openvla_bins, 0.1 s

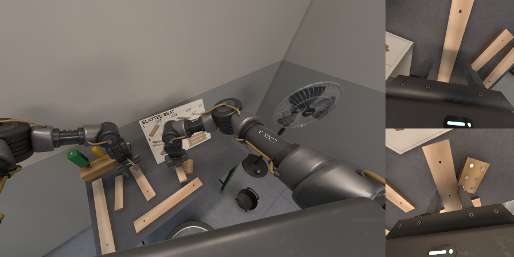R -84 217 734, 0 67 74, 91 -30 27, 39. L -316 223 698, 0 67 74, -76 48 -44, 72. Base. Camera 770, 0 -67 -75

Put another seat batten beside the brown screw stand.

120 136 133 128 129 128 68 128 128 128 128 128 128 168 128 128 128
